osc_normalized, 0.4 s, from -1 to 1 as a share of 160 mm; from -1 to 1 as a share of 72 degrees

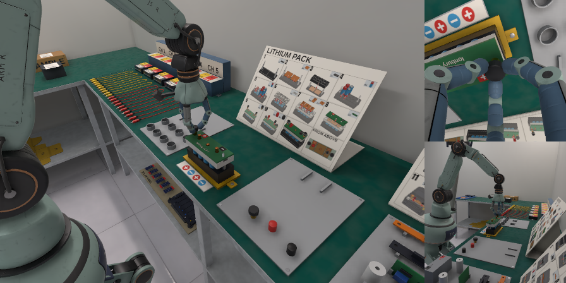R 404 55 112, 0 0 -100, 79 62 -1, 18, tips 0 -18 146, 15 9 147, -14 9 146. Base. Camera 73 -491 490, 48 67 -57, 79 -62 -5

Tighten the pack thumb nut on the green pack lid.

[0.005, 0.003, -0.007, -0.004, -0.006, -0.676, 0.95, 0.000, 0.000, 0.000, 0.000, 0.000, 0.000, 0.000, 0.000, 0.000, 0.000, 0.000, 0.000]
